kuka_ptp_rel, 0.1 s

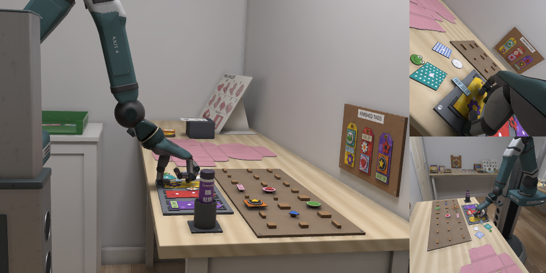R joints 86 28 140 -29 -1, 107 -435 1, 0 -9 -100, 8 -99 9, 25, tips 17 19 106, 17 74 108, 6 44 74. Torso joints 595. Base. Camera -1075 -300 343, 97 -17 -17, -16 -99 4

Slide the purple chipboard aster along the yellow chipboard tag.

PTP_REL {A1 -0.02, A2 0.29, A3 -0.79, A4 0.49, A5 0.01}
